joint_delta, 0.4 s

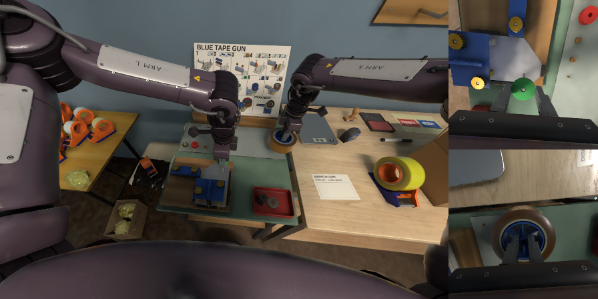R joints 114 25 -130 77 -66 27 50, 584 -202 963, 0 0 -100, -100 0 0, 15. L joints 116 18 -115 107 -67 19 87, 433 41 977, 0 0 -100, 100 0 0, 43. Torso joints 734. Base. Head 6 53. Camera 131 6 1437, 60 6 -80, 10 -100 0

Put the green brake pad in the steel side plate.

R501500500500499501500494 L457490479488523456497492 B500500500 E501500
